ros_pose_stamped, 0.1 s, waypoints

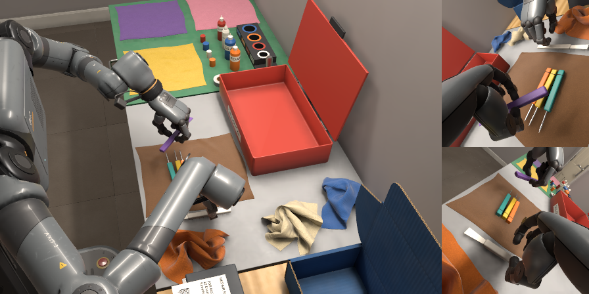R 472 -168 40, 1 0 -100, 8 100 0, 11, tips 18 27 107, 26 66 109, 6 44 75, -13 40 67. L 437 48 79, 1 -1 -100, -82 57 -1, 3, tips 17 -32 107, 25 -58 109, 6 -45 64, -13 -42 57. Base. Camera 300 -844 971, 20 67 -72, 96 -28 1
right_pose: {position: {x: 0.4724, y: -0.1675, z: 0.0405}, orientation: {x: 0.040, y: 0.999, z: 0.000, w: 0.006}}
right_gripper: {position: 0.0113}
right_thumb: {thumb_x: 0.0175, thumb_y: 0.0269, thumb_z: 0.1073}
right_index: {index_x: 0.0256, index_y: 0.0655, index_z: 0.1091}
right_middle: {middle_x: 0.0056, middle_y: 0.0439, middle_z: 0.0749}
right_ring: {ring_x: -0.0131, ring_y: 0.0404, ring_z: 0.0671}
left_pose: {position: {x: 0.4371, y: 0.0479, z: 0.0794}, orientation: {x: -0.466, y: 0.885, z: -0.006, w: 0.004}}
left_gripper: {position: 0.0032}
left_thumb: {thumb_x: 0.0171, thumb_y: -0.0316, thumb_z: 0.1073}
left_index: {index_x: 0.0249, index_y: -0.0576, index_z: 0.1092}
left_middle: {middle_x: 0.0056, middle_y: -0.0450, middle_z: 0.0635}
left_ring: {ring_x: -0.0135, ring_y: -0.0422, ring_z: 0.0567}
base: {forward: 0.0000, left: 0.0000, turn_left: 0.000}

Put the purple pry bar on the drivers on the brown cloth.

right_pose: {position: {x: 0.4724, y: -0.1675, z: 0.0409}, orientation: {x: 0.048, y: 0.999, z: 0.000, w: 0.006}}
right_gripper: {position: 0.0105}
right_thumb: {thumb_x: 0.0175, thumb_y: 0.0274, thumb_z: 0.1071}
right_index: {index_x: 0.0261, index_y: 0.0654, index_z: 0.1090}
right_middle: {middle_x: 0.0056, middle_y: 0.0432, middle_z: 0.0750}
right_ring: {ring_x: -0.0131, ring_y: 0.0404, ring_z: 0.0675}
left_pose: {position: {x: 0.4374, y: 0.0342, z: 0.0783}, orientation: {x: -0.519, y: 0.855, z: -0.006, w: 0.004}}
left_gripper: {position: 0.0000}
left_thumb: {thumb_x: 0.0183, thumb_y: -0.0360, thumb_z: 0.1058}
left_index: {index_x: 0.0250, index_y: -0.0535, index_z: 0.1070}
left_middle: {middle_x: 0.0056, middle_y: -0.0451, middle_z: 0.0635}
left_ring: {ring_x: -0.0133, ring_y: -0.0414, ring_z: 0.0571}
base: {forward: 0.0000, left: 0.0000, turn_left: -0.001}
